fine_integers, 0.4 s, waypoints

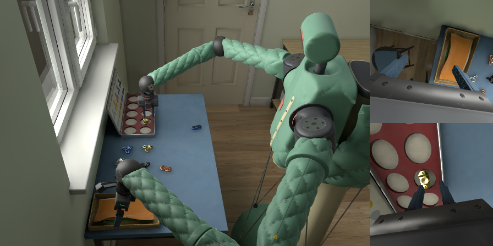R 821 -287 68, 0 0 -100, -96 -26 0, 37. L 748 475 212, 26 5 -96, 20 -98 0, 110. Base. Camera 427 1175 1217, 10 -77 -63, -99 -14 2
82086,-28690,6810,-24947,19045,-62,3653,74815,47528,21245,-30763,-3047,-4110,11000,0,0,0

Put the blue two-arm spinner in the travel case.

77999,-28886,7639,-26966,15981,-10,3653,74810,47510,21262,-30760,-3048,-4110,11000,1,3,1
